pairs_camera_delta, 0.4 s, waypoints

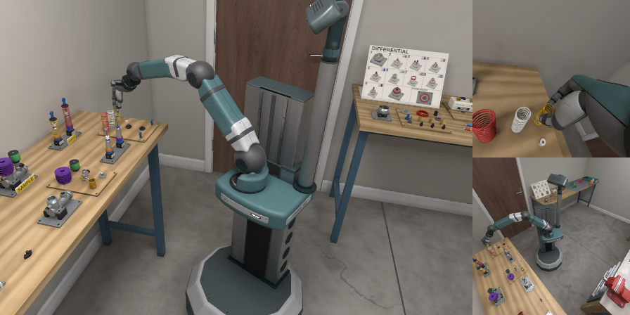R -539 -224 1619, -27 88 40, -56 -48 68, 10, tips 15 29 124, 15 65 125, 7 44 68. Base. Camera 790, 6 -84 -54

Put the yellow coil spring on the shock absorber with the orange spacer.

position x=+2 y=-29 z=-18 rotation rx=+0.1 ry=+0.1 rz=+0.0 grip=-10 thumb thumb_x=+1 thumb_y=+11 thumb_z=-3 index index_x=+1 index_y=-10 index_z=-3 middle middle_x=+0 middle_y=+0 middle_z=-4 | base forward=+0 left=+0 turn_left=+0.0
